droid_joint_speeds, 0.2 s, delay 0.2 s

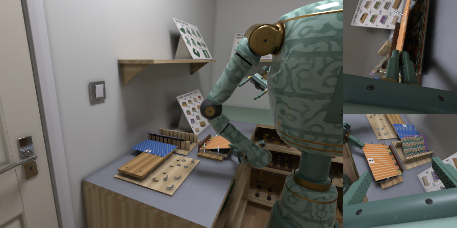R joints 74 -5 -84 37 -70 85 -153, 469 151 330, -39 77 -50, 56 63 54, 110. L joints 11 36 -103 89 -7 -137 -73, 228 271 77, 91 38 -18, -9 -23 -97, 5. Torso joints 517. Base. Camera -780 484 507, 96 9 -25, 10 -100 0

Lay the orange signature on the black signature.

[0.00, 0.00, 0.00, 0.01, 0.00, 0.00, 0.00, 0.00, -0.01, -0.02, 0.00, -0.02, -0.01, 0.00, 0.01, 0.22, 0.000, 0.000, 0.000, 0.00]
